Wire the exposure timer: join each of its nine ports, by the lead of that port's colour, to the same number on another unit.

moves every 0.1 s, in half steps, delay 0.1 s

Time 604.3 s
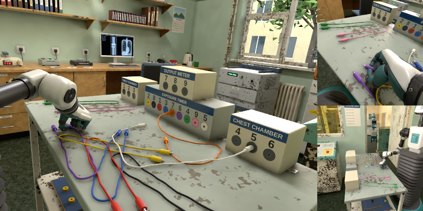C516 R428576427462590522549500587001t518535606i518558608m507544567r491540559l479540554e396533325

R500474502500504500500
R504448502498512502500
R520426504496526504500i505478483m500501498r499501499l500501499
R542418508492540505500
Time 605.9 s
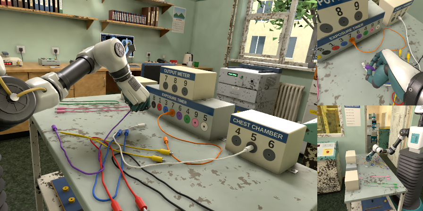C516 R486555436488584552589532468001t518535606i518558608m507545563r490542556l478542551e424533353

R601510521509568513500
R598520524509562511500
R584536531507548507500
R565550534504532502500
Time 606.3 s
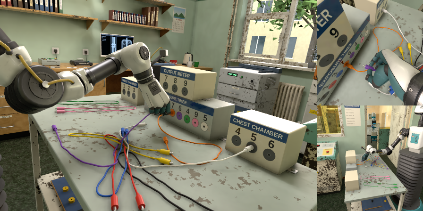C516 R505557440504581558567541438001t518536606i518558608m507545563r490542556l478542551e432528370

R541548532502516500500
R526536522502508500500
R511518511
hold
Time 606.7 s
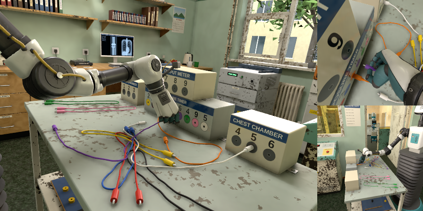C516 R516567446511580559555544429000t518536606i518558608m507545563r490542556l478542551e433524384

hold
R496496500
hold
hold
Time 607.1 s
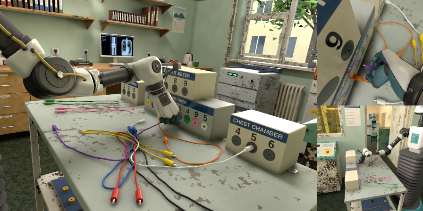C516 R517568446512580559555544429000t518536606i518558608m507545563r490542556l478542551e433524385

hold
R498494498
Rt504521485i506478482r500501500
hold
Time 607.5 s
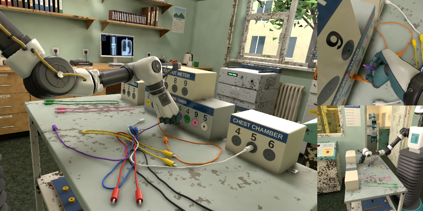C516 R517568446512580559555544429000t518536606i518558608m507545563r490543556l478542551e433524385

R496496498
hold
hold
hold
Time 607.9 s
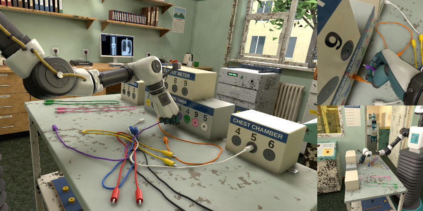C516 R517568446512580559555544429001t518536606i518558608m507545563r490543556l478542551e433524384

R504496502
R507496507500500498500
R511494509500498498500
R509496509
R509494509502498498500
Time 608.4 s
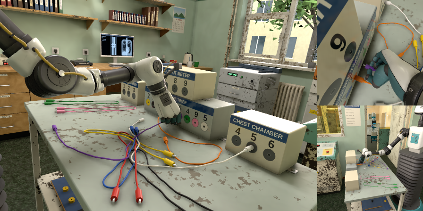C516 R518568447512580559556544429001t518536606i518558608m507545563r490543556l478542551e434523386

R505496506
R504492504
R502490502
R502490502
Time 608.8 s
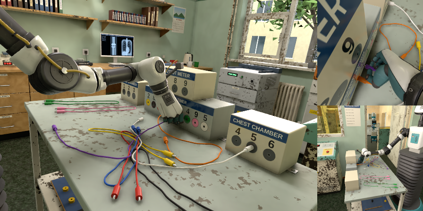C516 R520567448512579560557544430001t518536606i518558608m507545563r490543556l478542551e435522388

R504488502
R504488502
R506488503500502500500
R507488507498508502500
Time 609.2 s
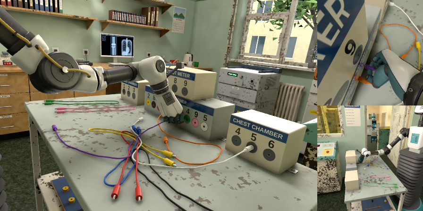C516 R520567448512580559556544430001t517536606i518558608m507545563r490543556l478542551e435521388

R507486511496514504500
R511486513496514504500
R513488511
R515488511500504500500
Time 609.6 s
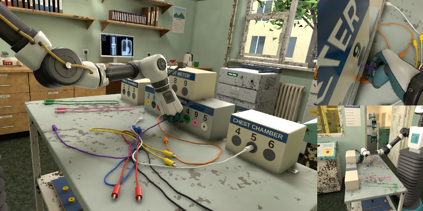C516 R521567449513582556550544425001t516536605i518558608m507545563r490543556l478542551e436518393

R517488511
hold
hold
hold
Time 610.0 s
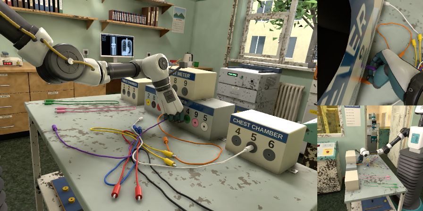C516 R521567449514582556548544424001t515536605i518558608m507545563r490543556l478542551e437516395

hold
hold
hold
hold
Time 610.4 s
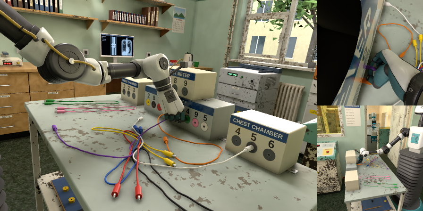C516 R522566450514582556548544424001t515536605i518558608m507545563r490543556l478542551e437516395

hold
R500490502
R494492497
R494492497
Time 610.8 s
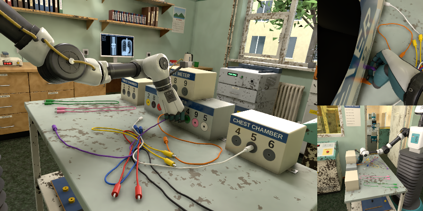C516 R522566450514582556548544424001t515536605i518558608m507545563r490543556l478542551e437516395

R494492497
Rt504522485i505478483
hold
hold
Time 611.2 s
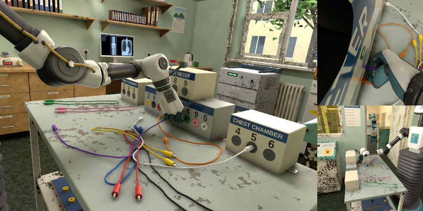C516 R522566450514582556548544424001t516536606i518558608m507545563r490543556l478542551e436518394

R496494498
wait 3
Rt502514492i503485491
Rt500503499i500497499
Rt500498500i500502500
Rt500496501i500504499
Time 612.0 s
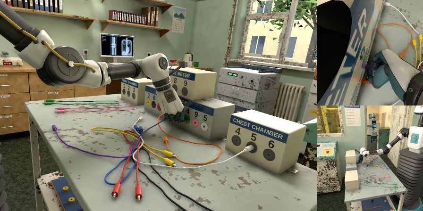C516 R522566449514582556548544424001t516536606i518558608m507545563r490543556l478542551e436517394

R496498500t500493500i499507499m500500502r500499501l500499501
Rt500493500i499507499m500499505r500500503
Rt501497500i499504500m500498507r500499505l501498505
Ri500501500m500499507r500497505l501499503
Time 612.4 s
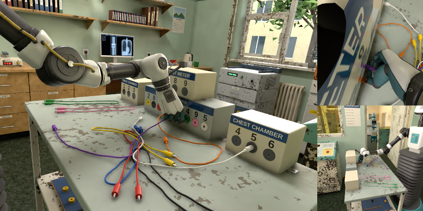C516 R521566449514582556548544424011t516529606i518565608m507545565r490543557l478541551e436518394

Ri500499500m499500506r500498506l501499506
Rl500499504
Rl500499504
Rm500500501r500500502l500500502
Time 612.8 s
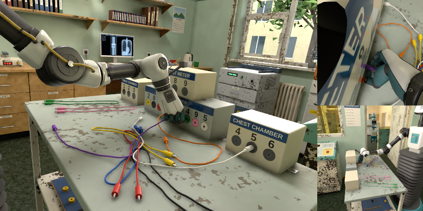C516 R522566449514582556548544424011t517528606i517566608m506543572r490540563l479540556e436518394

hold
R496492496
R495482490500498500500m500500501
R492466479500496498500
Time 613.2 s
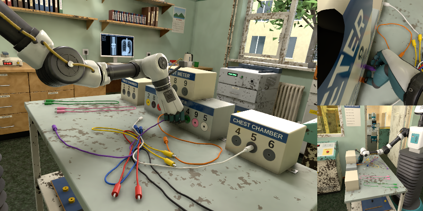C516 R521566449514582556548544424011t517529606i517566608m506543574r490540566l478539559e436518394

R487450467498488498500
R476442454494474496500
R466448449491458491500
R456468456487442487500
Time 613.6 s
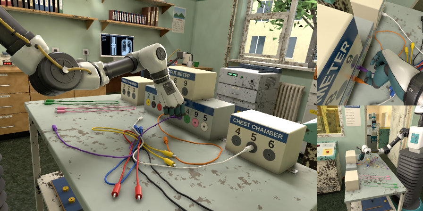C516 R519558443511582556555542428011t517529606i517566608m506543574r490540566l478539559e437521384

R453488468487432483500
R450498474490428481500
R450498474492426479500
R450496472494428477500
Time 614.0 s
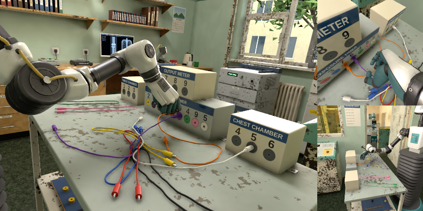C516 R509555435495587549588527461011t517529606i517566608m506543574r490540566l478539559e436526365

R450498472496428478500
R448506471500428478500
R450516474504430480500
R456534476506436482500
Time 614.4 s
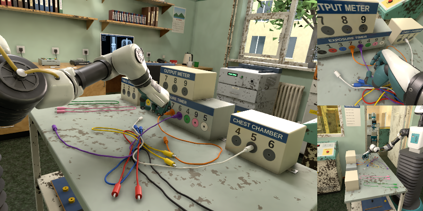C516 R499556429486590542599511509011t517529606i517566608m506543574r490540566l478539559e437522341

R463546481505446484500
R473546486505460488500
R481532490505476492500
R490516495502488496500
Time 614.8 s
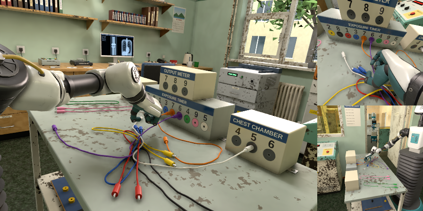C516 R492565425481590539591501542011t517529606i517566608m506543574r490540566l478539559e437515327

hold
hold
R500496502
hold
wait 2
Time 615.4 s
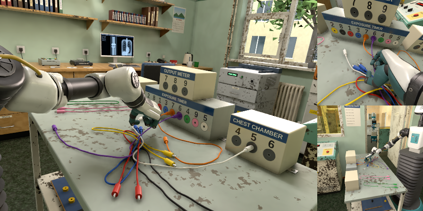C516 R491566425481590539589500545011t517529606i517566608m506543574r490540566l478539559e436515326

R500498504
hold
hold
hold
R497502508500492500500t500497500i500503500
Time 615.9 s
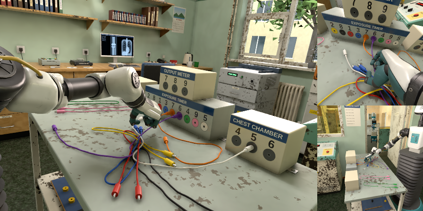C516 R491566425481590539589500545011t517529606i517566608m506543574r490540566l478539559e436516326

R495508516500482500500
R496514522500476500500
R496516526500474500500
R496520526500474500500
